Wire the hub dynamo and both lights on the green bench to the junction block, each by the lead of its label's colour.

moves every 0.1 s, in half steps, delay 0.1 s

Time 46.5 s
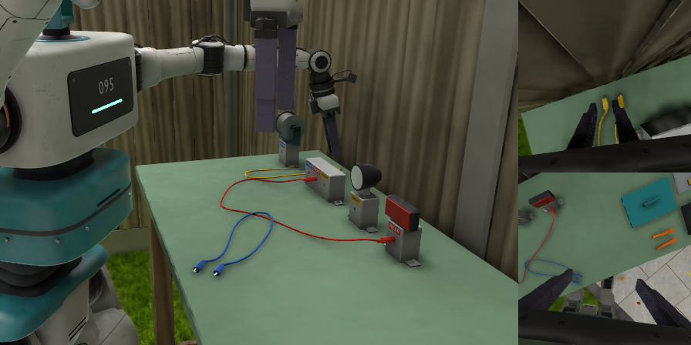C519 R507546442500600500477500403128e453492392 L557615627524597503513500401031e469545603

L502518501
L502534501
L501544498500502500500
L501548498
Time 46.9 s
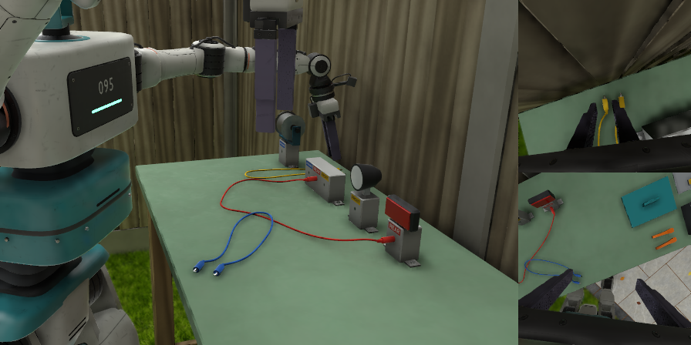C519 R507547442500600500477500403128e453492392 L558619627524597503513500401031e470546603

L500540500
L500530500
L500516500
hold
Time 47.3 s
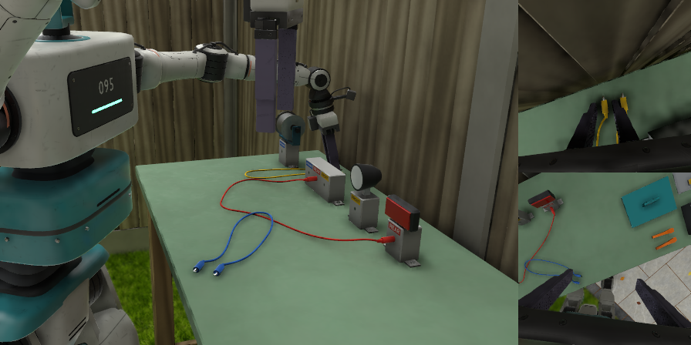C519 R507547442500600500477500403128e453492392 L558628627524597503512500401031e471549602

hold
L500500500500500500469
hold
hold
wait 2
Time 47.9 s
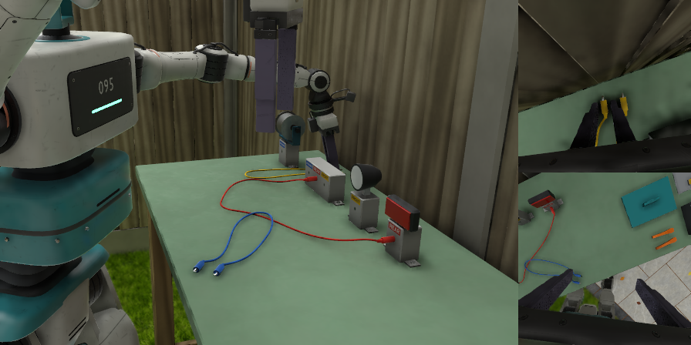C519 R507547442500600500477500403128e453492392 L558628627524597503512500401014e471549602

hold
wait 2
L500480500
L498458499
L487444496
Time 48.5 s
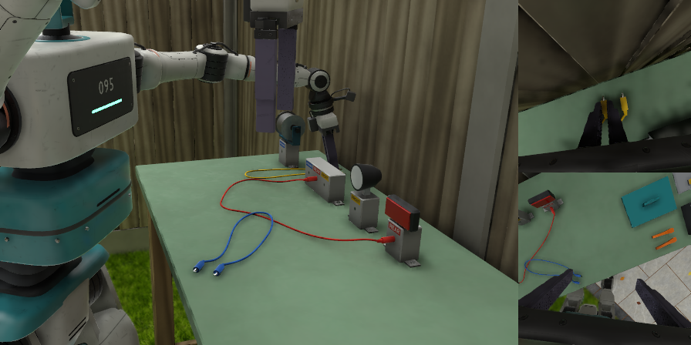C519 R507547442500600500477500403128e453492392 L558626627524597503512500401011e471549602

L472442489500498500500
L450458480500496500500
L431480474497496501500
L417494469497496501500
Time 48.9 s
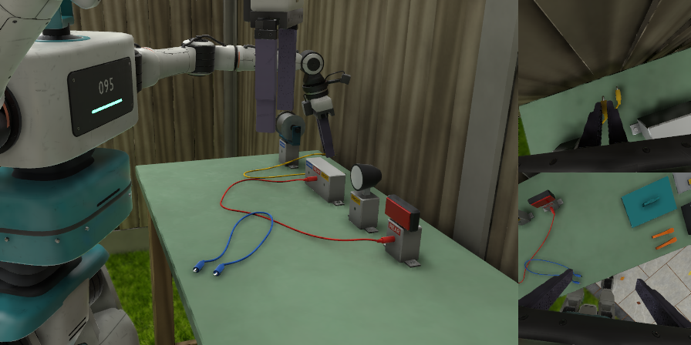C519 R507547442500600500477500403128e453492392 L551615625525597504514501401011e461545608

L412500467497494501500
L409502468499494502500e408500520
L410502466499494502500e412504513
L418502463497494501500e421502507
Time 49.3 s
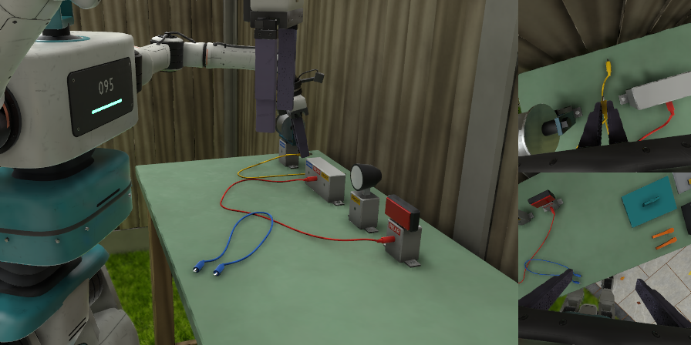C519 R507547442500600500477500403128e453493392 L530614617525597506519501402011e435545614

L429502459497496501500e435498502
L451502450499496502500e462498500
L477504438499494502500e491500500
L504504427499494502500e521502501
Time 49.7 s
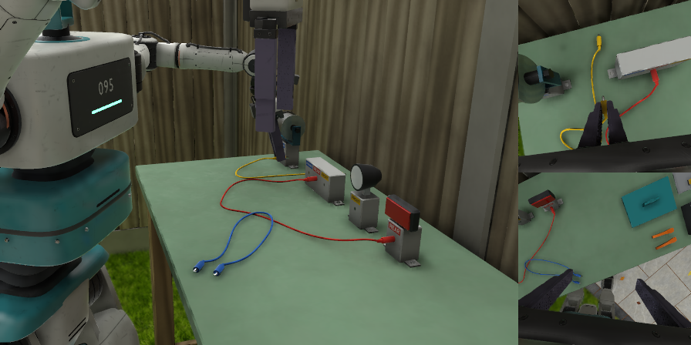C519 R507546442500600500477500403128e453493392 L517614609525597506522500402011e426545614

L524504418499494502500
L531504413497494501500
L533502412498496499500
L535502413498496499500
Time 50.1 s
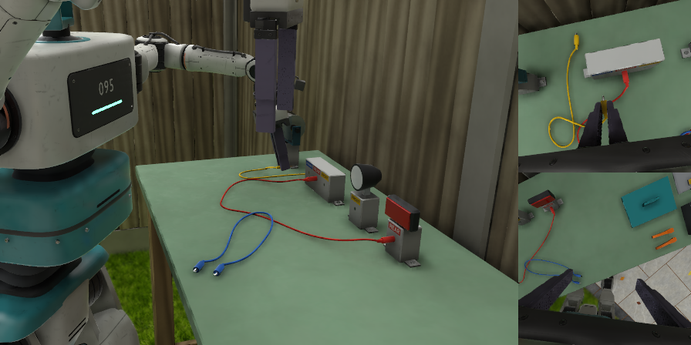C519 R507547442500600500477500403128e453493392 L520615591524597507527500404011e435545614

L538504416500494500500
L538510434
L539514456498498499500
L535518481498498499500
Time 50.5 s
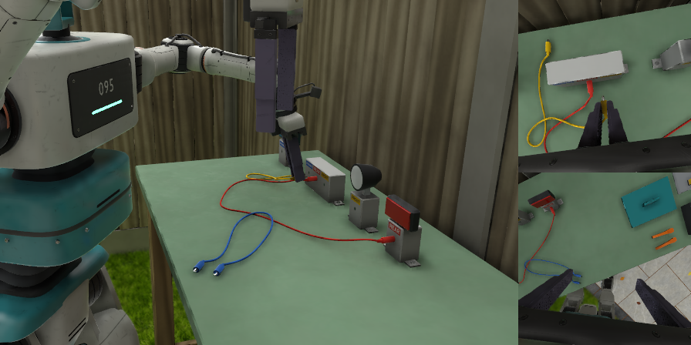C519 R507547442500600500477500403128e453493392 L529616573524597508530500405011e451545611

L532520498
L519512502
hold
hold
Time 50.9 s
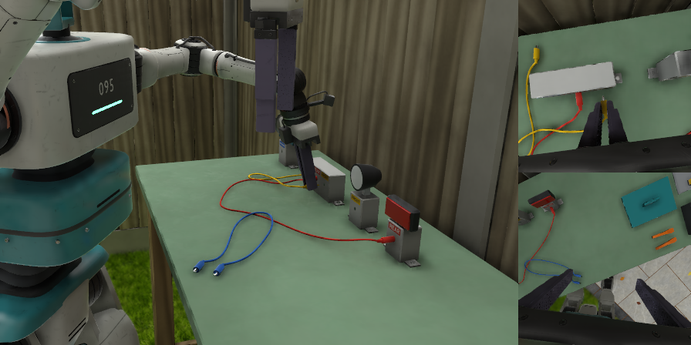C519 R507547442500600500477500403128e453493392 L535620571523597507531500405011e458546609

hold
hold
L506500501
L512500503
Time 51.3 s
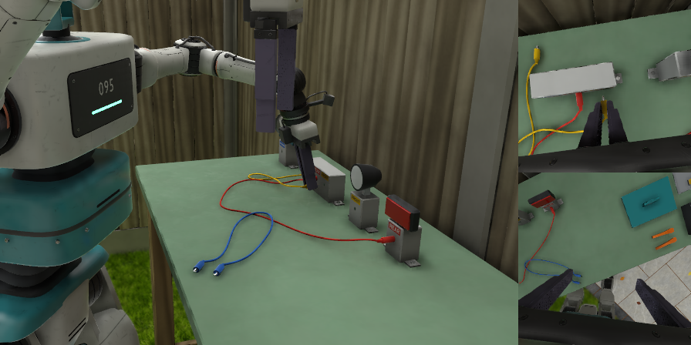C519 R507547442500600500477500403128e453493392 L535620571524597507531500405011e458546609

L513500504
L514500502
L514500502
L513500504
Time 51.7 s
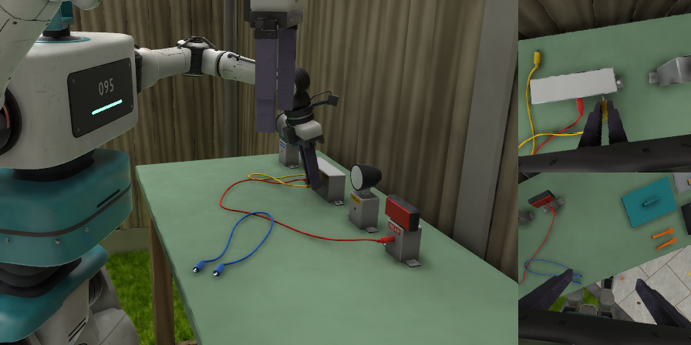C519 R507547442500600500477500403128e453493392 L538620572524597507531500405011e460546608

L517500506
L520502505502500496500
L523502507
L527502508501500494500
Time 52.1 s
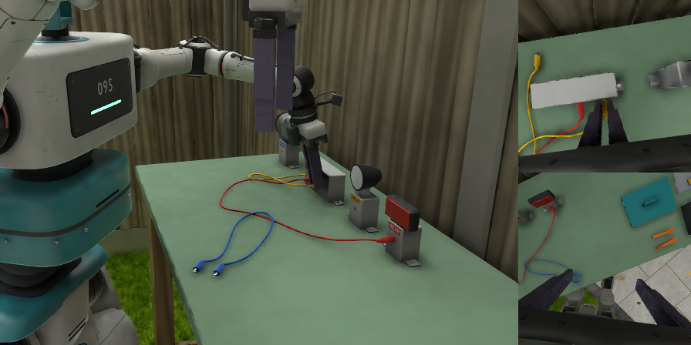C519 R507546442500600500477500403128e453493392 L539619572523597508531500405011e461546607

L523502507501500494500
hold
hold
L512502503500500496500
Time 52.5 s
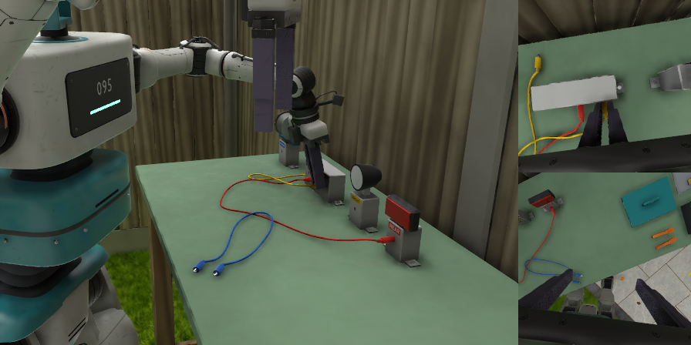C519 R507546442500600500477500403128e453493392 L540620573523597508531500405011e462547607

L504500500501500498500
L500500500500500500500
L498500499
hold
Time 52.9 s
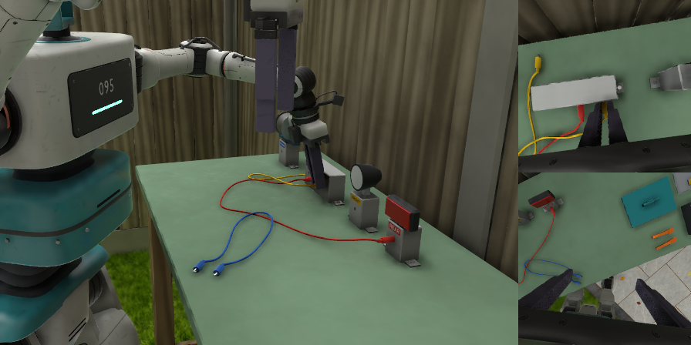C519 R507547442500600500477500403128e453493392 L540620573523597508531500405011e462547607

hold
L499502497500500500520
L501502498
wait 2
L500500500
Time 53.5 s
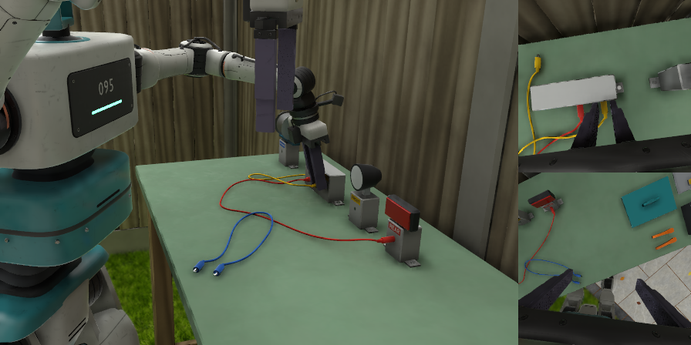C519 R507547442500600500477500403128e453493392 L540620572523597508531500405031e462547607

hold
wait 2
L496478500
L490454502
L498442519500502500500
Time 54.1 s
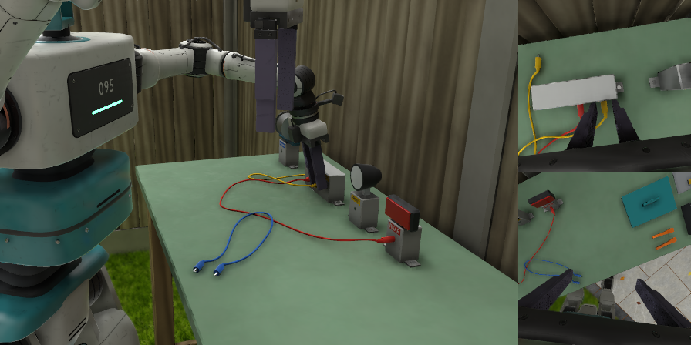C519 R507547442500600500477500403128e453493392 L540618572523597508531500405031e461546607

L511444547500504500500
L530458576500508500500
L542474598500510500500
L547482607500510500500
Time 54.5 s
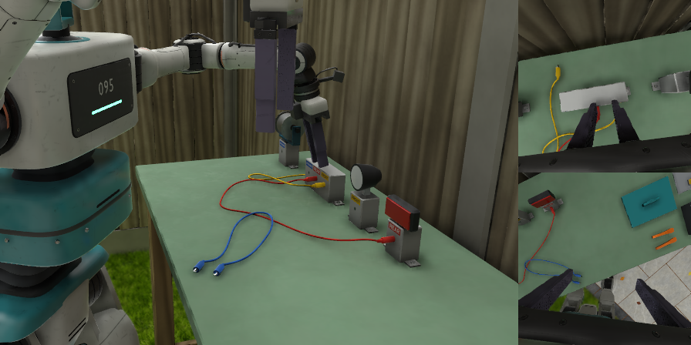C519 R507547442500600500477500403128e453493392 L542606582524597507528500404031e458545609

L547484607500510500500e520494492
Re500496500 L546486604500510500500e528490487
L545494597501508498500
L535524575503506499500
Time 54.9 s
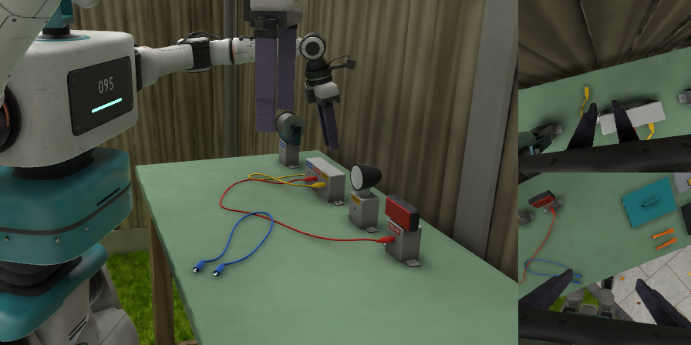C519 R507547442500600500477500403128e453492392 L554602609523597503519499402031e464544606

L523552549503504499500
L513560524503502499500
L503554508
L500532500
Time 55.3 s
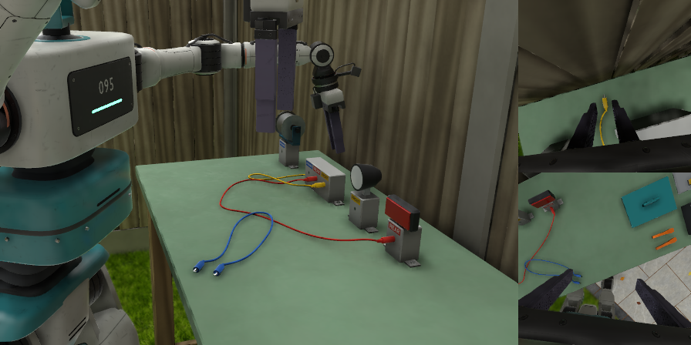C519 R507547442500600500477500403128e453492392 L558611618523597503517499401031e468545604

hold
hold
hold
L500516500
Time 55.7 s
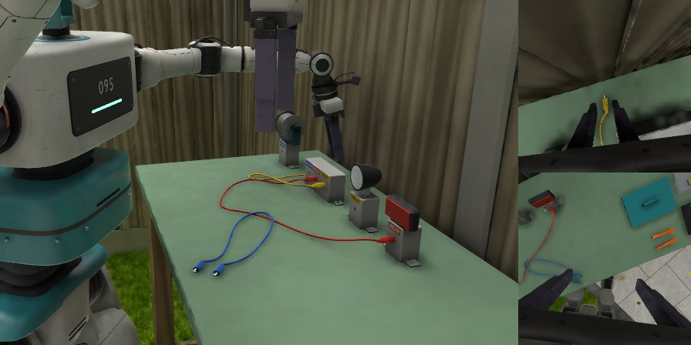C519 R507547442500600500477500403128e453492392 L558615618524597504517500401031e468546604

L500534500
L501544498
L501546498
L500540500
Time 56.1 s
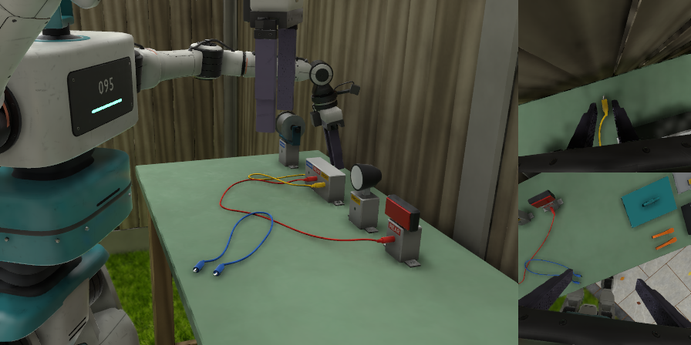C519 R507547442500600500477500403128e453492392 L558624617524597504517500401031e469548604

L499530502
L500516500
hold
L500500500500502500469
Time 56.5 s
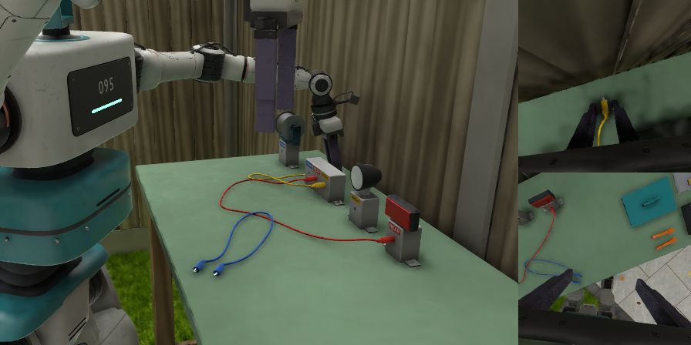C519 R507547442500600500477500403128e453492392 L558628618524597504517500401031e469549603

hold
hold
hold
hold
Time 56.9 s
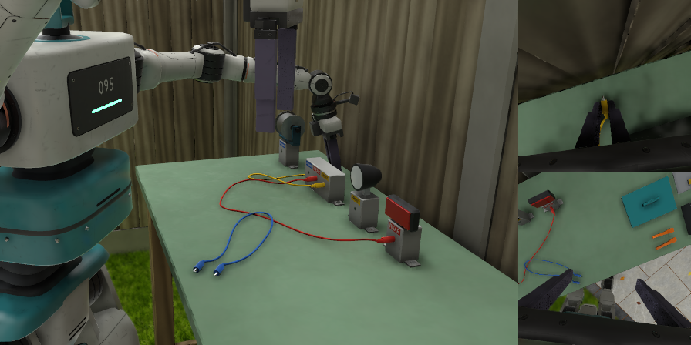C519 R507547442500600500477500403128e453492392 L558628618524597504516500401012e469549603

hold
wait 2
L500478500
L496454498
L482442500500498500500
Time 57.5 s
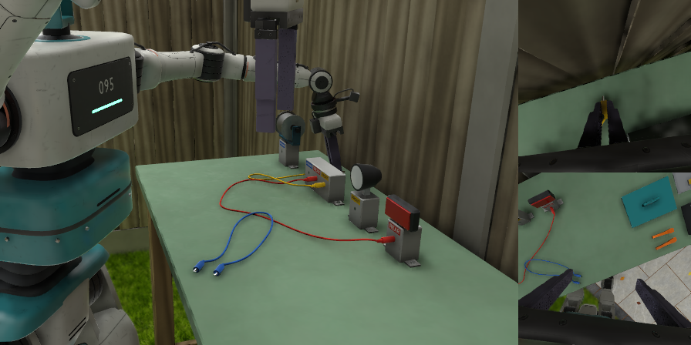C519 R507547442500600500477500403128e453492392 L558625618524597504516500401011e469549604

L465442503
L442460506500498500500
L420482504
L408494498500498500500
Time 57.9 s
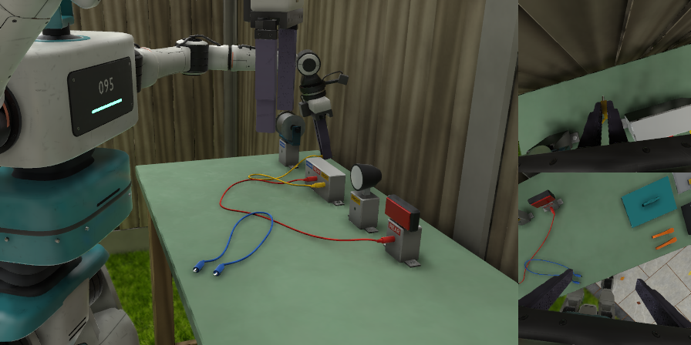C519 R507547442500600500477500403128e453492392 L548614618524597505518501402011e459546608

Re499500502 L404498492497496501500e405498523
L404502483497496501500
L407504471
L421502462499496502500
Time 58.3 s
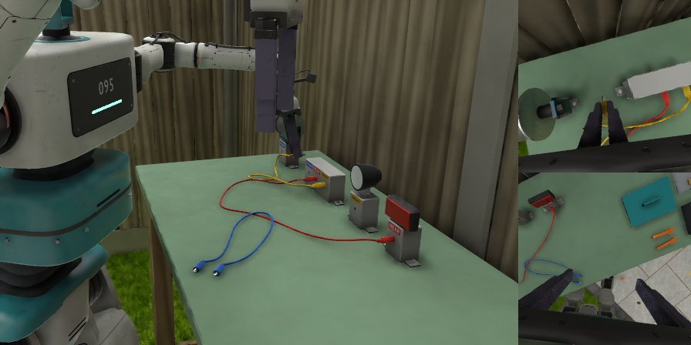C519 R507547442500600500477500403128e453492392 L527614616525597505520500402011e438545614

L442500450
L470502437498498504500
L495504427498496504500
L516504415499496502500
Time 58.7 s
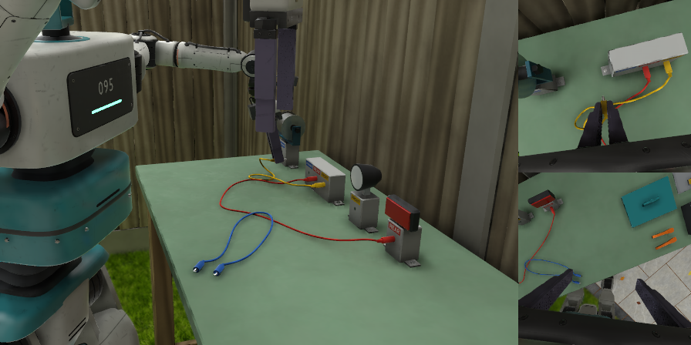C519 R507546442500600500477500403128e453492392 L516614604524597506523500403011e426543614

L531502408
L534500405498498499500
L534502405498496499500
L535502408
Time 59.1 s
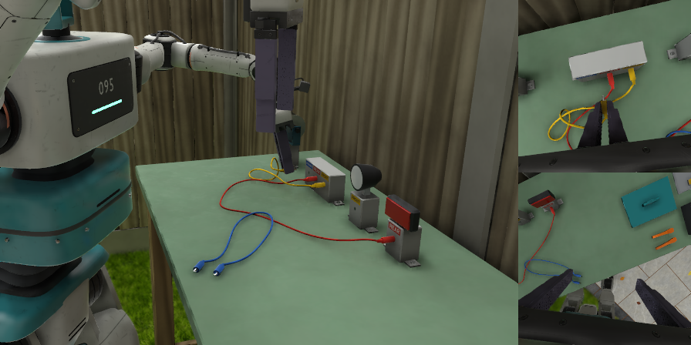C519 R507547442500600500477500403128e453492392 L523614583524597506525500403011e438544614

L535502408500498500500
L534502405500496500500
L533502407
L535500408498498499500e587504462
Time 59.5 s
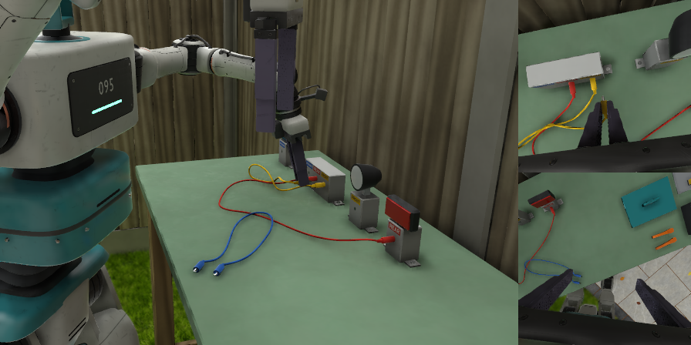C519 R507547442500600500477500403128e453492392 L530615562523597507528501404011e457546609

L535500408498496499500e583498456
L535500408
L534504410498498499500
L537508427498498499500
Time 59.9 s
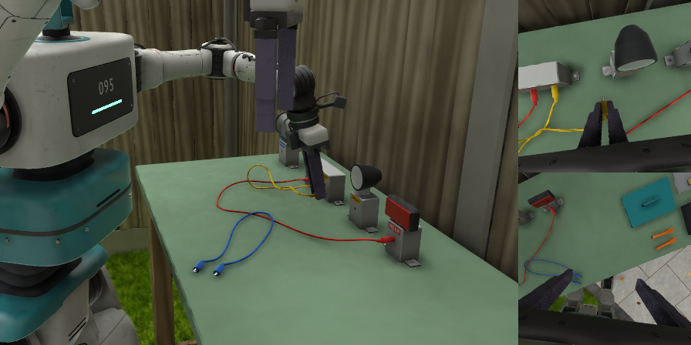C519 R507547442500600500477500403128e453492392 L538615541523597507530500404011e476546599

L538514449500498500500
L536518475
L533520496
L521512503
